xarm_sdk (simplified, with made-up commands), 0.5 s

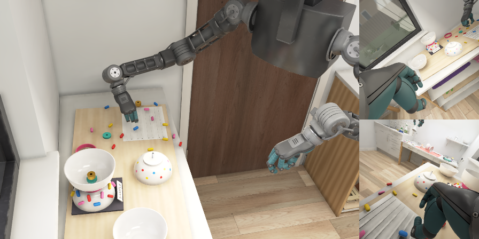R 465 -454 98, -20 12 -97, 48 88 1, 14, tips 17 24 106, 18 63 106, 6 44 74, -10 40 66. L 518 241 313, 0 0 -100, -76 64 0, 28, tips 15 -27 123, 23 -70 125, 6 -71 124, -10 -40 65. Base. Camera 1408 492 1183, -62 -46 -63, -62 78 4
right.set_servo_cartesian([464.8, -454.3, 98.0, 179.4, -13.5, 151.5])
right.set_gripper_position(120)
right.move_thumb(16.7, 24.4, 105.8)
right.move_index(18.0, 62.5, 106.0)
right.move_middle(6.1, 43.5, 73.5)
right.move_ring(-10.2, 40.1, 65.7)
left.set_servo_cartesian([518.0, 241.4, 313.1, -180.0, 0.1, -130.1])
left.set_gripper_position(252)
left.move_thumb(15.5, -27.3, 122.9)
left.move_index(23.4, -70.3, 124.6)
left.move_middle(6.0, -71.2, 124.0)
left.move_ring(-10.2, -40.3, 65.3)
base.move(0.0, 0.0, 0.0)

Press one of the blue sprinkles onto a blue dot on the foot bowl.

right.set_servo_cartesian([467.0, -485.7, 37.1, 178.2, -15.2, 161.3])
right.set_gripper_position(99)
right.move_thumb(17.0, 28.8, 106.3)
right.move_index(17.4, 65.5, 107.6)
right.move_middle(6.1, 43.5, 74.5)
right.move_ring(-9.2, 40.1, 66.2)
left.set_servo_cartesian([518.0, 241.7, 313.5, -180.0, 0.0, -130.1])
left.set_gripper_position(352)
left.move_thumb(14.7, -19.5, 123.9)
left.move_index(23.3, -74.3, 125.5)
left.move_middle(6.0, -74.7, 124.9)
left.move_ring(-10.3, -40.3, 65.7)
base.move(0.0, 0.1, 0.0)
